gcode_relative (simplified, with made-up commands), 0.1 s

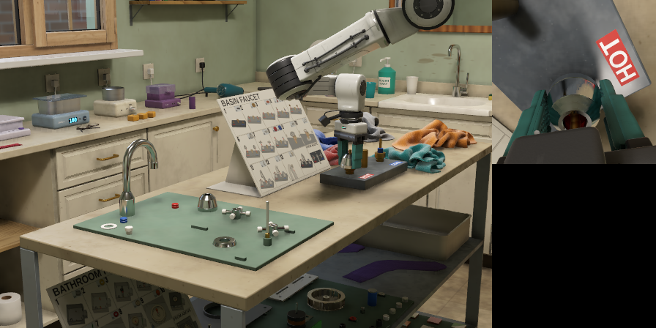R 540 -325 68, 0 0 -100, -74 67 0, 51. Base. Camera 272 1689 529, 27 -94 -23, -96 -28 0

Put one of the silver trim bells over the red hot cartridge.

G91 G1 X0.1 Y0.1 Z-1.6 A0.0 B0.0 C0.0 S45.4
